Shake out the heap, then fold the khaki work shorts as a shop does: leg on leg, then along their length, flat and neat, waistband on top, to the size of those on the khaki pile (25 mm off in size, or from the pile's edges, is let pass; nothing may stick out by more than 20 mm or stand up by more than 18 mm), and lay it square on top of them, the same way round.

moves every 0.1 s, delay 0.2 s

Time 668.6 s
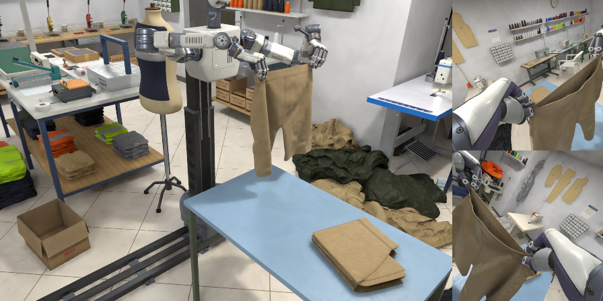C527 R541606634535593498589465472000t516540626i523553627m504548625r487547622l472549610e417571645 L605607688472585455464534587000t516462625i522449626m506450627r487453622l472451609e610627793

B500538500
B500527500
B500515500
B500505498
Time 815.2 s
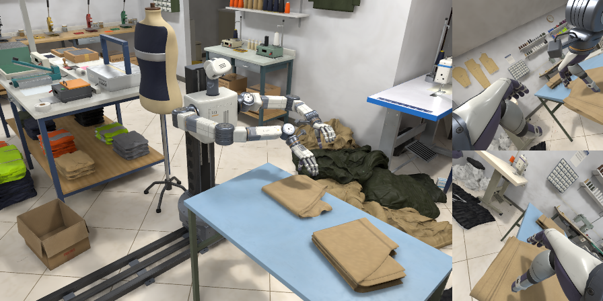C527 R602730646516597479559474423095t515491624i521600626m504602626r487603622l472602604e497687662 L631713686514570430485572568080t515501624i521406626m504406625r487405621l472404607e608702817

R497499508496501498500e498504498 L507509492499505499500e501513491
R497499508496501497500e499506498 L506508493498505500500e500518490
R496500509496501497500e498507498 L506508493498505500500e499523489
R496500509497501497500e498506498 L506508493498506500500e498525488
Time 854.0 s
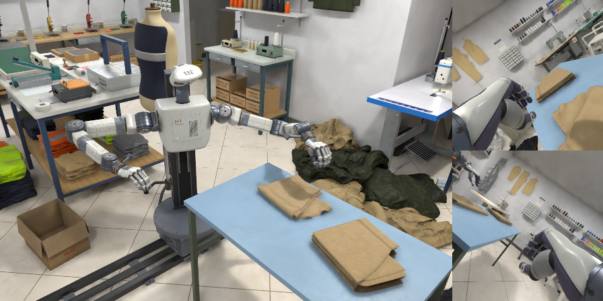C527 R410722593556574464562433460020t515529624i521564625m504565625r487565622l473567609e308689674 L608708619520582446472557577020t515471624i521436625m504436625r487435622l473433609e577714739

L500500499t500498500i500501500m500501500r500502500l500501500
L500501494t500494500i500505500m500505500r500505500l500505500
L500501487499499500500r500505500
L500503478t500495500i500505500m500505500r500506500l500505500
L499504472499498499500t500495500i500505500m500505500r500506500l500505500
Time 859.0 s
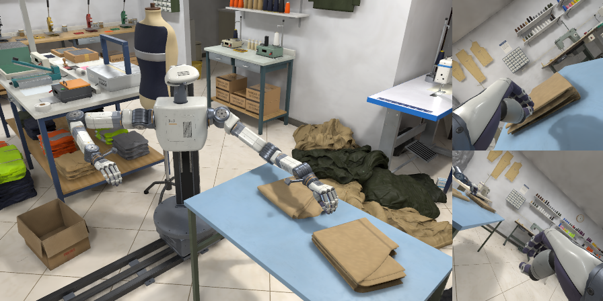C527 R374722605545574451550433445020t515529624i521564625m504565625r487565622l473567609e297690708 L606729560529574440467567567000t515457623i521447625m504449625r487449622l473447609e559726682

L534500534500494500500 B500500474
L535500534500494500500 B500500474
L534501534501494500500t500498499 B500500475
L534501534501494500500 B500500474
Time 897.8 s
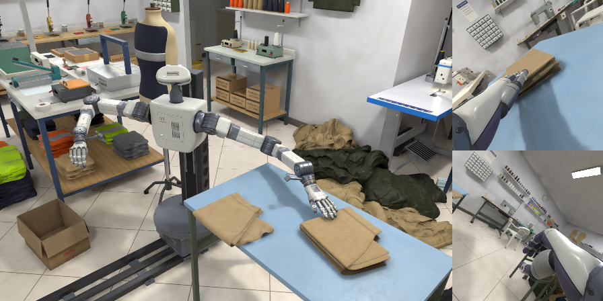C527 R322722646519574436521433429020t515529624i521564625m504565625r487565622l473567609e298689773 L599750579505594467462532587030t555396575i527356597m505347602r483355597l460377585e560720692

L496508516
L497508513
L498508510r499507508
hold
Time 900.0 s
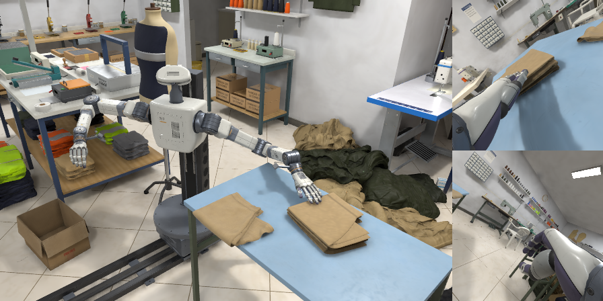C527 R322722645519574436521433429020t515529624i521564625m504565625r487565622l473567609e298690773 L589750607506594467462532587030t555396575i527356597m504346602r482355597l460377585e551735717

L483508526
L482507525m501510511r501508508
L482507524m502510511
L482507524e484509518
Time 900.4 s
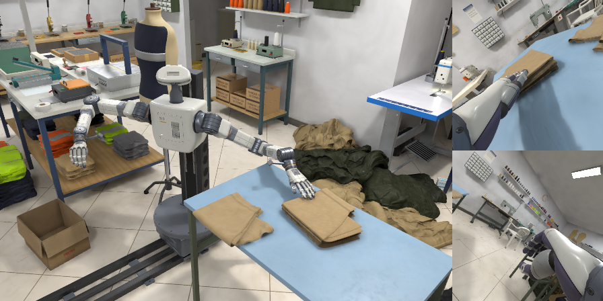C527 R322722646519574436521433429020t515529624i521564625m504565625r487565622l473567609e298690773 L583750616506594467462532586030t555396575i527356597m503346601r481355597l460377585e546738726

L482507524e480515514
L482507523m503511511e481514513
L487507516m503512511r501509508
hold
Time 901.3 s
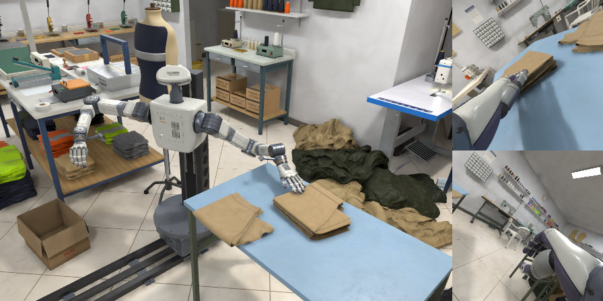C527 R322722646519574436521433429020t515529624i521564625m504565625r487565622l473567609e298690773 L574750626506594467461533586030t555396575i527356597m504347602r482356597l460377585e537744735

L492507510
L488507514m503511511r501509510
L485507518
L482507522
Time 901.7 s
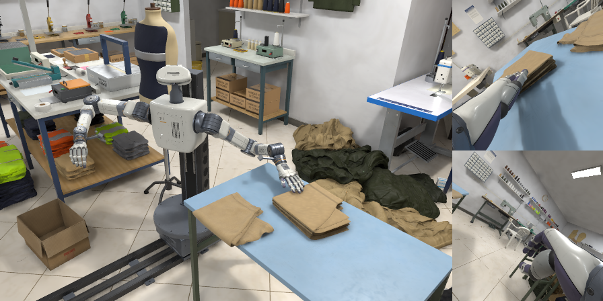C527 R322722645519574436521433429020t515529624i521564625m504565625r487565622l473567609e298690773 L573750628506594467461532586030t555396575i527356597m504346601r482355597l460377585e536744736

L479507525r501509509
L478507525
L478506525r501509510
L479506525m502512512
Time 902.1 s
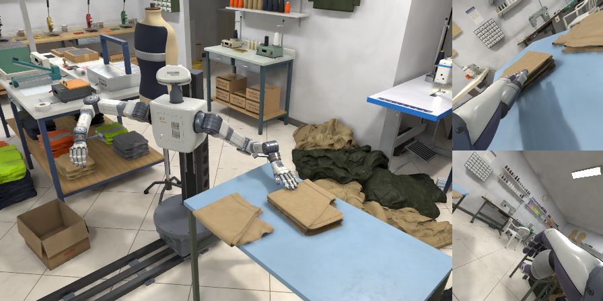C527 R322722645519574436521433429020t515529624i521564625m504565625r487565622l473567609e298690773 L566750635506594467461533586030t555396575i527356597m505346601r483355597l460377585e530745742

L479506526
L479506525r500510510
L478507525r500511511
L478507525
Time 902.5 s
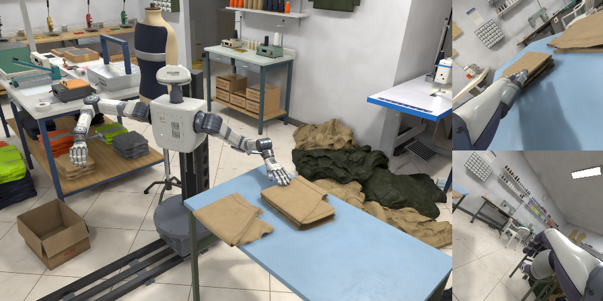C527 R322722645519574436521433429020t515529624i521564625m504565625r487565622l473567609e298690773 L558750644506594467461533586030t555396575i527356597m505346601r483354597l460377585e521745751

L480507524m502512512r500510509e477488523
L482507521e483480525
L486506518e490475524
L489506514e495477520
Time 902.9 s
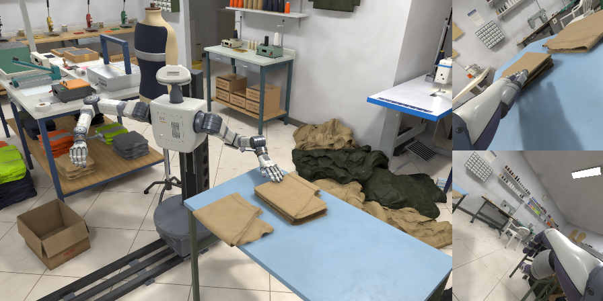C527 R322722645519574436521433429020t515529624i521564625m504565625r487565622l473567609e298690773 L551750652506594467461533586030t555396575i527356597m504346602r482355597l460377585e511743759

L492506510m502513512e498483514
hold
hold
Lr501510510
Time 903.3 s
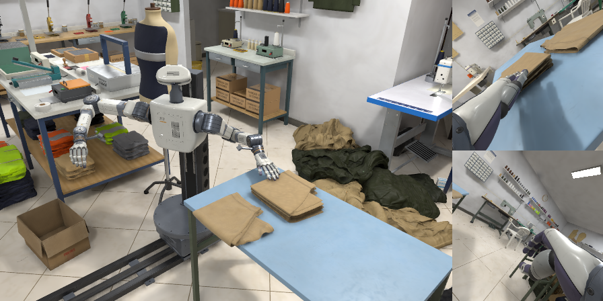C527 R322722645519574436521433429020t515529624i521564625m504565625r487565622l473567609e298689773 L547750656506594467461533586030t555396575i527356597m504346601r482355597l460377585e507736766

L499506503
hold
R500495500e500495500 L499501503e503492501
R500486500e500487500 L499493503m503513513e503484501
R501477500e500479500 L499484502e504476501
R501474500e500476501 L499478502e505472501
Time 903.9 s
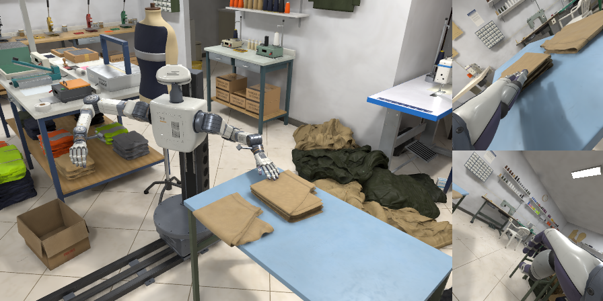C527 R322721645519574436521433429020t515529624i521564625m504565625r487565622l473567609e298689773 L547749656505594467461532586029t555396575i527356597m504348603r482356599l460377585e507735767

R501475501e500476501 L500476501m501509507r501506505e504473500
R500480500e500477500 L500479501m499498498r500494495e501476500
R500488501e500485500 L500488500m498492492r499491492e500485500
Lm498490491r499491491
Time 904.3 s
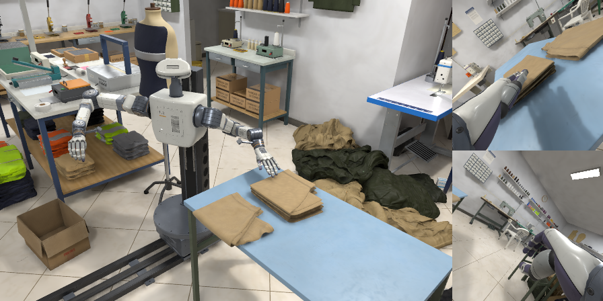C527 R322712645519574436521433429020t515529624i521564625m504565625r487565622l473567609e298681773 L547742657504595469461530587023t555396575i527356597m507359614r483365607l460377585e508726767

Lm499491491
Lm499494494
Lr500499499
hold
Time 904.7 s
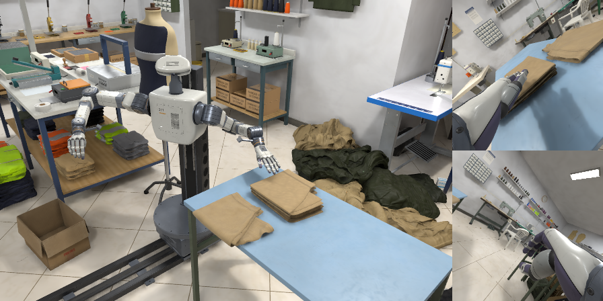C527 R322709646519574436521433429020t515529624i521564625m504565625r487565622l473567609e298677773 L547740657504595470461529587029t555396575i527356597m505349604r482356598l460377585e508722767

B500500501
B502499506
B504498513
L500500500 B506497522
B509495531
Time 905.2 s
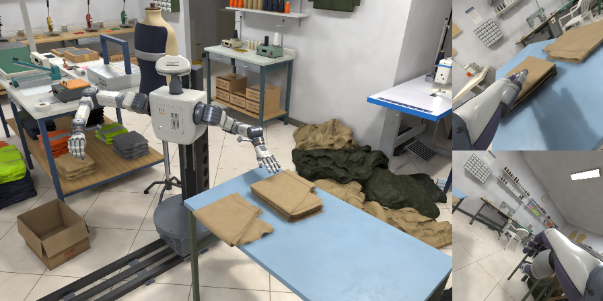C527 R323709645519574436521433429020t515529624i521564625m504565625r487565622l473567609e297677772 L547739657504595470460529587030t555396575i527356597m504347602r482355597l460377585e508722767

B511494539
B514492546
B516491552
B518489559
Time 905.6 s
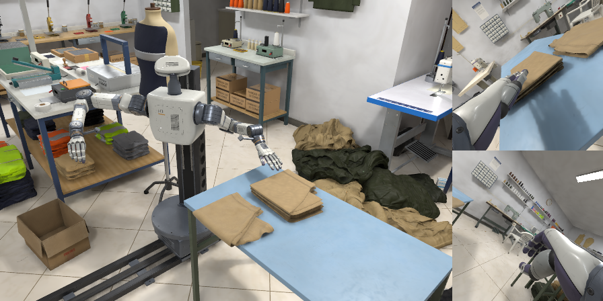C527 R328709633525574438528433431020t515529624i521564625m504565625r487565622l473567609e292677758 L551739665506595470453529583030t555396575i527356597m504347602r482355597l460377585e502722770

B519486566
B520484570
R499500500 B521482574
B522479578
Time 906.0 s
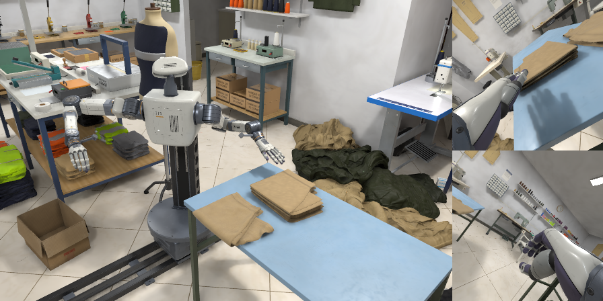C527 R340709611535574443539433437020t515529624i521564625m504565625r487565622l473567609e284677728 L554740679511595472440529574030t555396575i527356597m504347602r482355597l460377585e488722776

B522477581
B521474584
B519473586
B519471587
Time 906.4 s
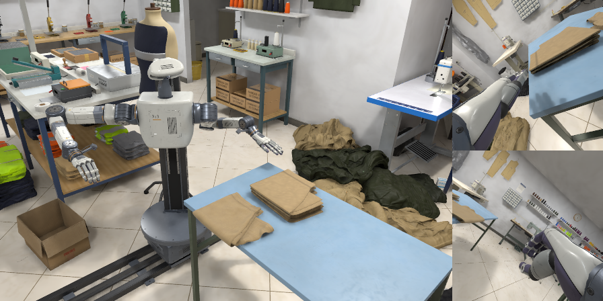C527 R357709590545574451550433445020t515529624i521564625m504565625r487565622l473567609e278677688 L554739698516595474426529561030t555396575i527356597m504347602r482355597l460377585e467722780

B517470587
B514469585
B512470583
B510470582
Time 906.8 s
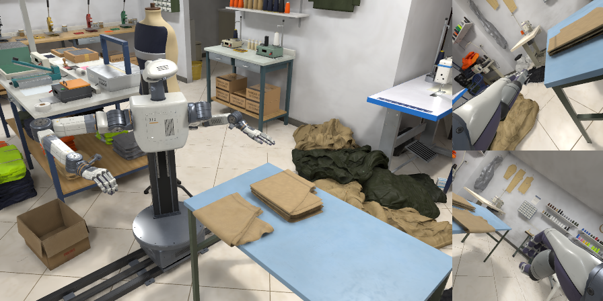C527 R384709567557574466564433462020t515529624i521564625m504565625r487565622l473567609e280677645 L543739727523595480412529538030t555396575i527356597m504347602r482355597l460377585e440722782

B507471578
B505473573
B504476568
B502478563
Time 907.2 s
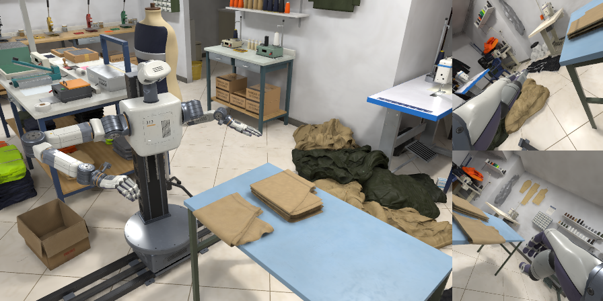C527 R406709558563574478570433476020t515529624i521564625m504565625r487565622l473567609e290677608 L527739748527595485406529519030t555396575i527356597m504347602r482355597l460377585e412722779

B500479559
B500482551
B500485544
B499488536
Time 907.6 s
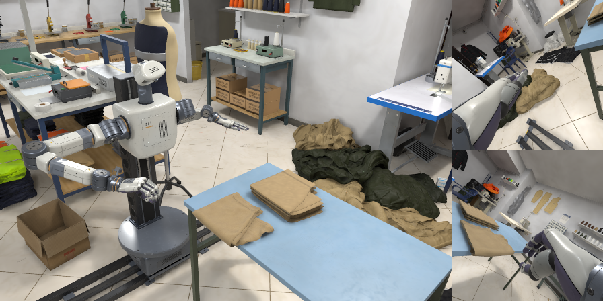C527 R427710556566574491574433490020t515529624i521564625m504565625r487565622l473567609e302677584 L509739766529595491404529500030t555396575i527356597m504347602r482355597l460377585e390722775

B499491529
B499494521
B499496512
hold
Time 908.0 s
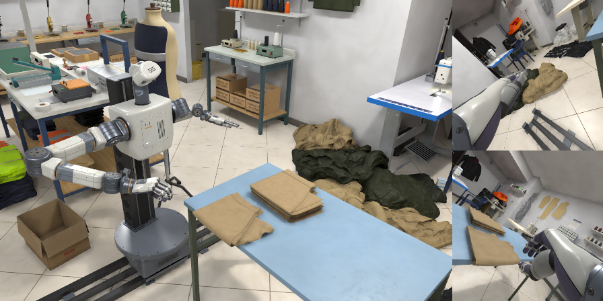C527 R439709558567574499574433499020t515529624i521564625m504565625r487565622l473567609e311677571 L495739776530595494405529488030t555396575i527356597m504347602r482355597l460377585e378722771

hold
hold
hold
hold
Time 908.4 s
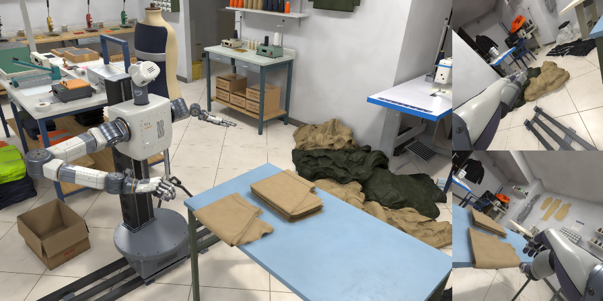C527 R442709559567574501574433501020t515529624i521564625m504565625r487565622l473567609e313677569 L491739778530595495405529485030t555396575i527356597m504347602r482355597l460377585e375722770

hold
Lt506503502i499503503m500501501
Lt521524514i497512512m500509508r501503504l500501501
Lt519554533i496520518m500520516r502513512l502504505
Lt493580545i496528520m500530518r504525519l507512513
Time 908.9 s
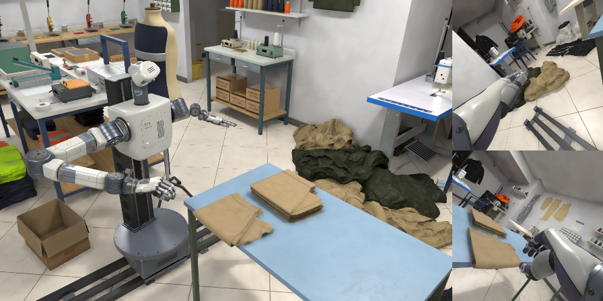C527 R442709559567574501574433501020t515529624i521564625m504565625r487565622l473567609e313677569 L492739778530595495405529485030t559398576i526358599m504347603r482355598l460377585e375722770

Lt448591536i497527516m500532515r504525517l509512513
Lt446566518i498518509m500524508r503523512l508511510
Lt462537502m500516503r501515506
Lt487515497r501509503l503505504
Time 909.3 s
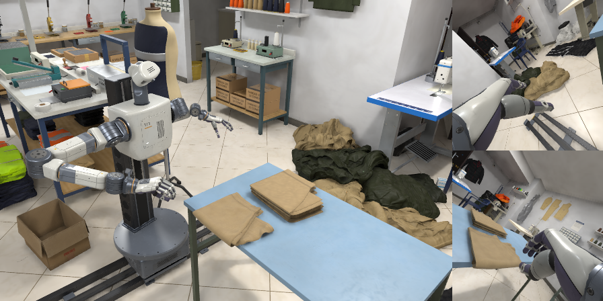C527 R442709559567574501574433501020t515529624i521564625m504565625r487565622l473567609e313677569 L491739778530595495405529486087t545488626i522391623m504382623r487381617l468388597e375722770

Rt500497500i500503500m500503500r500503500l500502500 Lt491501499i500503501m500506500r500506501l502505503
Rt500485500i500515500m500514500r500514500l500514500 L503500500500502500500t493493501i500510501m500513501r500513500l502511506
Rt500474500i500525500m500521500r500522500l499522500 L507500499500504499500t495492501r500512500e503493511
R501500499t500474500i500526500m500525500r500526500l499522499 L513500497500507498500t498494500i500503499m500505500r500504500e509498513
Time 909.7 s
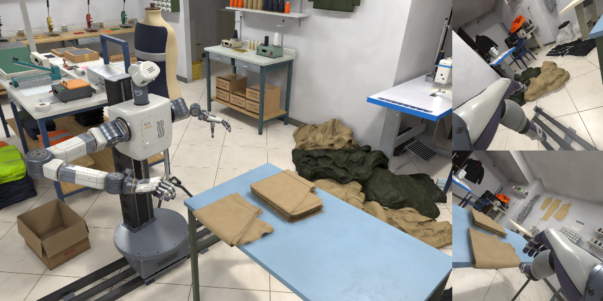C527 R442709559567574501574433501021t515529624i521565625m504565625r487565622l473567609e313677569 L491739778530595495405529485096t520511624i521396625m504394625r488393622l471395602e375722770

R502500498m500518500l501513498 L517500496499509497500i500499500r500502500l500500501e516509510
R502501497500500499500 L522500493499512496500t500491501i500503501m500502500r500502500l500501500e525521507
R503501497l500504499 L526499489499514496500t500499500i500501500m500501500e531525508
R503502497500501499500 L528498485499516495500t501490501i500506500m500503500e535526507
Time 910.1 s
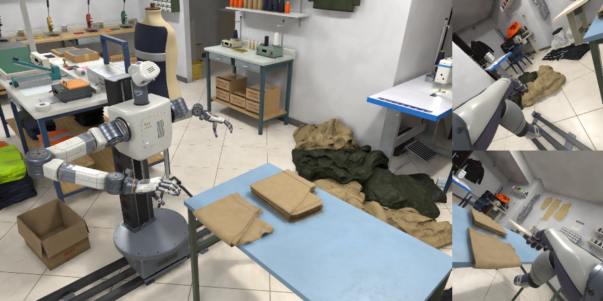C527 R443709558567574501574433502078t515501624i521594626m504593626r487594622l472593608e313676569 L497739777532594492405532494083t515501624i521403626m504403625r487403622l472403606e378722774

R504502496500501499500 L527498483499517495500t500503499i500498499m500500499e534520509
R504503496 L526497481499517495500i500499500m500501500
R504504495500500499500 L525497479499516495500
R504503495500500499500 L525497476499516495500
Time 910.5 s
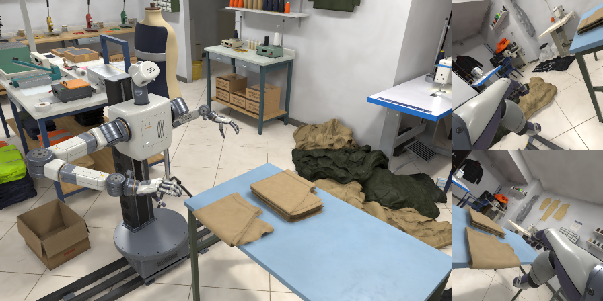C527 R444710557568573501573432501081t515499624i521594626m504595626r487595622l472594607e315676568 L507739771535592484408537514075t515496625i521407626m504405625r488405622l473408608e391731777

R505504495 L525497474499516495500
R505504495500501499500 L526496472499517495500
R506504495 L526496471499517495500
R506505494500500498500 L525495465499516495500
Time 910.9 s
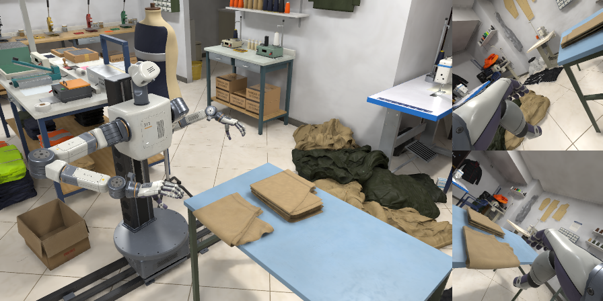C527 R446711555569573501573431501081t515499624i521594626m504595626r487595622l472594607e317676567 L517737762536590475416543533080t515500624i521406626m504406625r488405622l473408608e402733783

R507505493500500497500 L524494457498516494500
R507507492500500497500 L520492449498515494500
R507507492500500497500 L516491446498513495500
R508507493 L511490443498512495500
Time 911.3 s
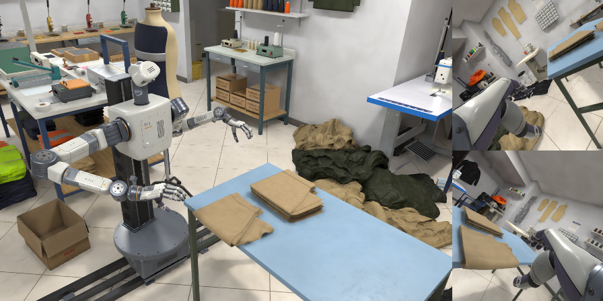C527 R448713553571571501571429500081t515499624i521594626m504595626r487595622l472594607e319676565 L526735747536587465428550549080t515500624i521406626m504406625r488405622l473408608e416735786

R508508492500500498500 L508491442498512495500
R508508492500500498500 L505490441498512495500
R508508492500501498500 L503490441498512496500
R508508493500501498500 L500490441498512496500
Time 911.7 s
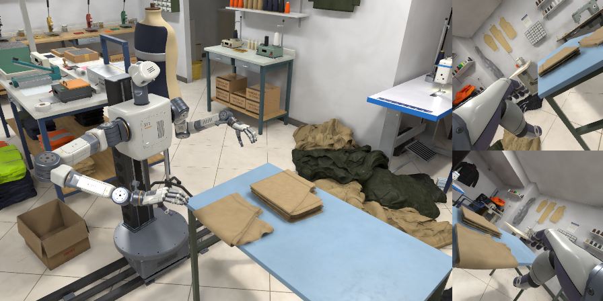C527 R451716550573569501569427500081t515499624i521594626m504595626r487595622l472594607e323677563 L531732725535584458440555559080t515500624i521406626m504406625r488405622l473408608e429738786

R509508492500500498500 L497491441498512495500
R509509492500500497500 L495491441497511495500
R510509491500500497500e511510496 L492492442497509496500
R510510492500500497500e512513496 L489492443497506497500
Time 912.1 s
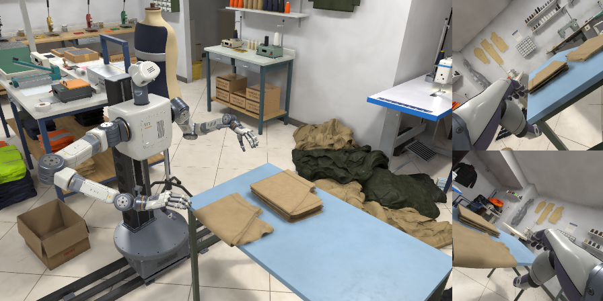C527 R455719547574567500567426500081t515499624i521594626m504595626r487595622l472594607e327679561 L530728702533581451454559566080t515500624i521406626m504406625r488405622l473408608e442739784

R510510491e512511496 L486492443e525515472
R508507494500500498500e510506497 L489493457498500499500e517513474
R504504496e505502498 L494496477499500499500e508509484
hold
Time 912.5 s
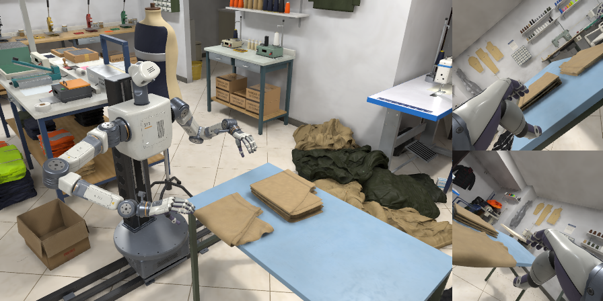C527 R459723544577564501564423500081t515499624i521594626m504595626r487595622l472594607e332683559 L526725681532578446460563567080t515500624i521406626m504406625r488405622l473408608e454742778

L500500501
hold
hold
R503504497500501499500 L493498479499499500500
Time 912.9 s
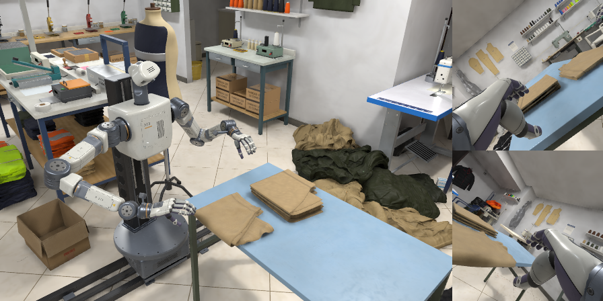C527 R459723543577563501563423500081t515499624i521594626m504595626r487595622l472594607e333683559 L526724677533577446461563567080t515500624i521406626m504406625r488405622l473408608e456744773

R507507494500501498500 L486495459
R511510492500501498500 L479493444498499499500e512525448
R512511491500500498500 L478494444498499499500e507525443
R511510492500500497500 L474494446498499498500e499524441
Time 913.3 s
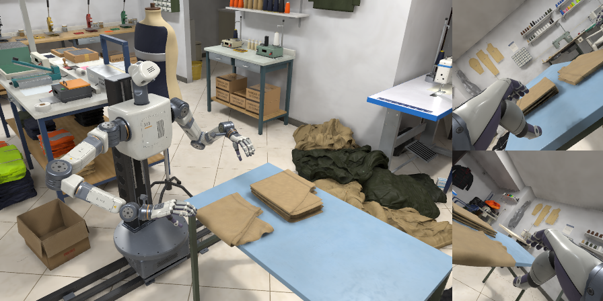C527 R461725542578562500562422500081t515499624i521594626m504595626r487595622l472594607e334684559 L522723668533577445460564566080t515500624i521406626m504406625r488405622l473408608e458747768

R510510492500500497500 L472494448498499498500e494520442
R511511492500501497500 L468495449498499499500e486517443
R512511493500501497500 L464497451498499499500e481514447
R511512493500501497500 L460498455498498499500e483509460
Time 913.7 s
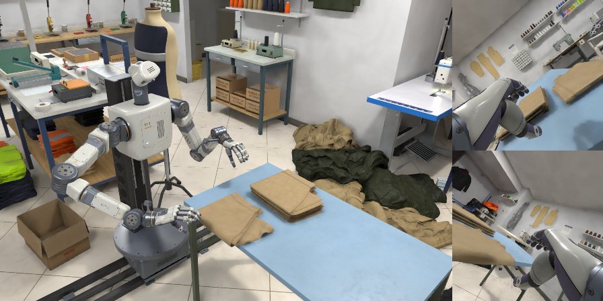C527 R465728539580560500560420500081t515499624i521594626m504595626r487595622l472594607e340687557 L513721647535575444461566564080t515500624i521406626m504406625r488405622l473408608e459756746

R511511493 L456500458498497499500e489505471
R510510493500500498500 L455502461499496499500e494502477
R509510494500500498500 L454504462499495499500e495502475
R509510494500500497500 L453505462499494499500e496500473
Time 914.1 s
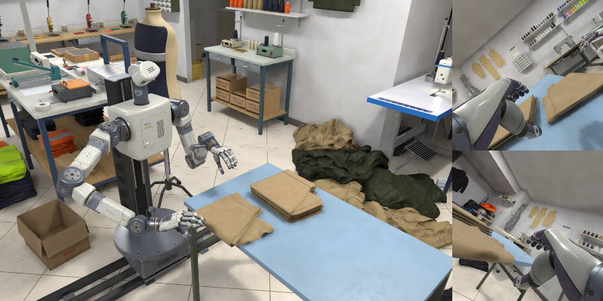C527 R469732537582557499557418499081t515499624i521594626m504595626r487595622l472594607e346691556 L500721632537573443460568561080t515500624i521406626m504406625r488405622l473408608e453760729

R508510494 L452506462499494500500e499499471
R509509495499500497500 L453508463499494500500e503496469
R509510495 L453510463499494499500e503495466
R510512495500500497500 L453513463499494499500e492496465
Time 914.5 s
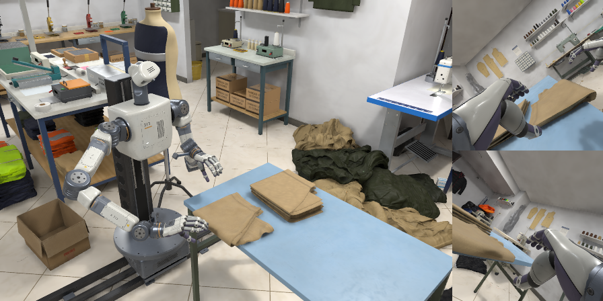C527 R473736534584554499554416499081t515499624i521594626m504595626r487595622l472594607e351694556 L480723616543572445455569557080t515500624i521406626m504406625r488405622l473408608e451761719

R512514494500500497500 L454516463500494499500e491494464
R515516494500500497500 L458523465500493500500e499491466
R519518495500500497500 L465530468499492500500e510487467
R519517496 L477536475499494500500e517487476
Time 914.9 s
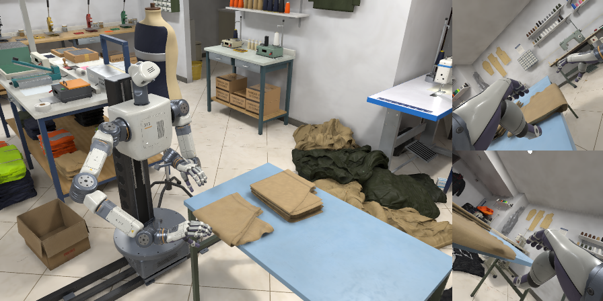C527 R477741532586551499551414500081t515499624i521594626m504595626r487595622l472594607e357698556 L462728602548571449452570552080t515500624i521406626m504406625r488405622l473408608e450759706

R516514498500501499500 L488537482500496500500e520489483
R512510499 L496532488500498500500e520490489
R509507501 L499524492500498500500e516491491
R505503501500500499500 L500513496e510494495
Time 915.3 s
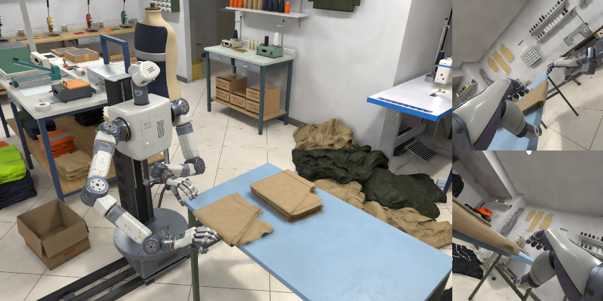C527 R484747531587549499549413499081t515499624i521594626m504595626r487595622l472594607e367703558 L454741593553570452448571547080t515500624i521406626m504406625r488405622l473408608e455754696

hold
R500500500 L500501500
hold
hold
